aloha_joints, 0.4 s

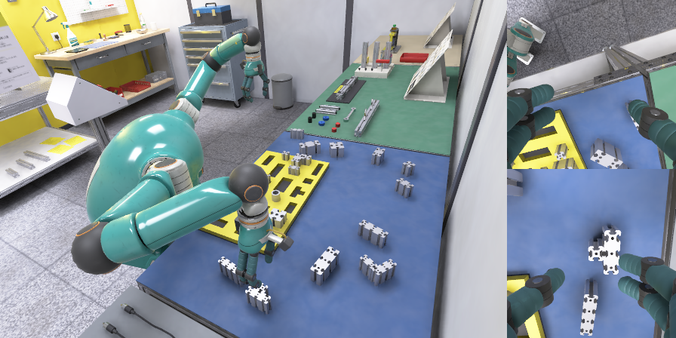R joints 129 135 -78 114 -71 103 -42, 324 -518 104, 0 0 -100, -62 -78 0, 48, tips 0 -33 146, 12 32 147, -12 32 147. L joints 156 93 -83 110 -57 111 88, 421 286 210, 0 0 -100, 84 54 -1, 67, tips 0 43 145, 12 -41 147, -12 -41 147. Torso joints 257. Base. Camera 317 -961 655, 3 84 -55, 99 -11 -11
[2.728, 1.629, -1.451, 1.913, -0.997, 1.940, 1.531, 0.53, 0.000, 0.043, 0.145, 0.012, -0.041, 0.147, -0.012, -0.041, 0.147, 2.243, 2.365, -1.358, 1.993, -1.234, 1.805, -0.730, 0.38, 0.000, -0.033, 0.146, 0.012, 0.032, 0.147, -0.012, 0.032, 0.147, 0.257, 0.000, 0.000, 0.000]

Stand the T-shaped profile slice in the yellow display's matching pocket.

[2.728, 1.629, -1.451, 1.914, -0.997, 1.941, 1.532, 0.53, 0.000, 0.043, 0.145, 0.012, -0.042, 0.147, -0.012, -0.042, 0.147, 2.209, 2.422, -1.432, 2.022, -1.274, 1.715, -0.727, 0.38, 0.000, -0.033, 0.146, 0.012, 0.033, 0.147, -0.012, 0.032, 0.147, 0.257, 0.000, 0.000, 0.000]
